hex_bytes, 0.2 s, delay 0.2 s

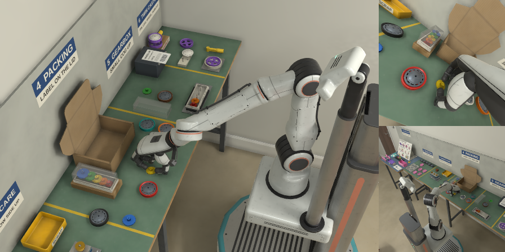R -158 1380 1096, -5 100 1, -94 -5 34, 14, tips 24 41 155, 24 91 156, 9 62 105, -14 58 93, -30 56 85. Base. Camera 1380, -1 72 69, 100 1 0

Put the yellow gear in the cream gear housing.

800800800800800800FFF7FF86C7DE80D7B27E28017F77C68028007CF7FC7FE7D4800800800
